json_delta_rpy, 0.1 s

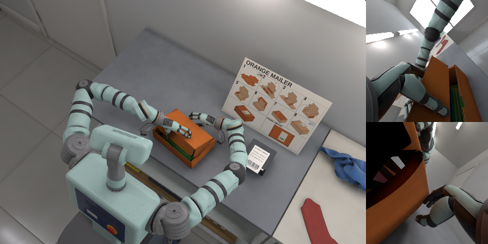R 575 -2 862, -18 67 -72, -11 71 69, 30, tips 13 18 104, 17 60 105, 3 61 105. L 436 -16 952, 13 -35 -93, -34 87 -37, 81, tips 18 12 103, 16 -88 104, 3 -88 106. Base. Camera -121 -403 2300, 40 27 -87, 57 -82 1

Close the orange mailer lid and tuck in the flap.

{"right": {"position": {"x": -0.8, "y": -4.5, "z": -0.1}, "grip": 0.39}, "left": {"position": {"x": -0.9, "y": -1.2, "z": -2.7}, "rotation": {"roll": 0.2, "pitch": -0.1, "yaw": -1.7}}}
